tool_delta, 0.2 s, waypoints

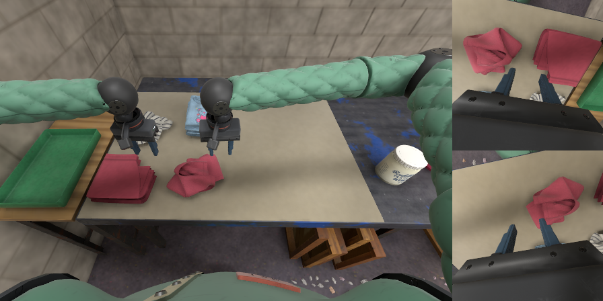R -16 499 388, 0 100 0, -100 0 -6, 47. L -254 499 389, 0 100 0, -100 0 7, 50. Base. Head 0 52. Camera 1521, 0 79 62, 100 0 0

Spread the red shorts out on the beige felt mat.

R520501500500500507503 L520501499500500493501 B500500500
